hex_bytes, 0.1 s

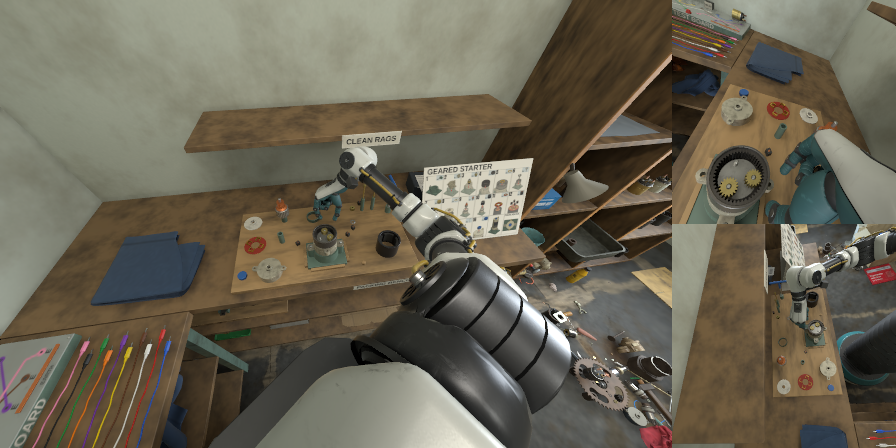R -29 556 518, 0 97 -24, -99 4 15, 20, tips 15 23 124, 15 71 125, 6 44 73, -9 39 65, -21 39 60. Base. Head -44 49. Camera 724, 0 75 66, 100 0 0

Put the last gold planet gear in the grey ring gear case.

7217F88337C876E993C9B8008008008008008008007F3809800800800800800800800800800800800
